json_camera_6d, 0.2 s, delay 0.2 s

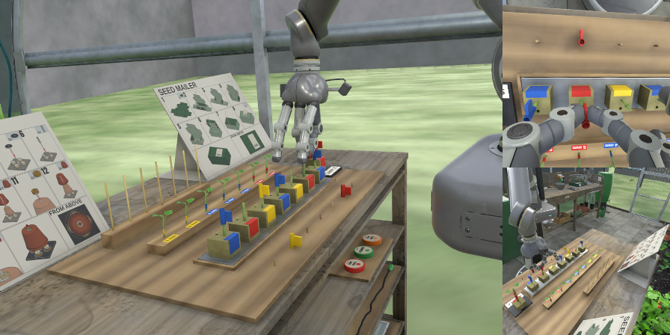R 129 -42 1113, 2 99 16, -50 15 -85, 0, tips 0 -13 175, 30 94 176, 0 9 177, -30 94 176. Camera 381, -8 -96 -26
{"arm": {"position": [0.129, -0.042, 1.113], "rotation": [0.865, 0.064, -0.497, -0.501, 0.151, -0.852], "gripper": 0.000, "thumb": [0.000, -0.013, 0.175], "index": [0.030, 0.094, 0.176], "middle": [0.000, 0.009, 0.177], "ring": [-0.030, 0.094, 0.176]}}

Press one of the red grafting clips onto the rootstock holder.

{"arm": {"position": [0.130, -0.037, 1.115], "rotation": [0.865, 0.064, -0.497, -0.501, 0.151, -0.852], "gripper": 0.000, "thumb": [0.000, -0.001, 0.169], "index": [0.030, 0.095, 0.176], "middle": [0.000, -0.011, 0.168], "ring": [-0.030, 0.094, 0.176]}}
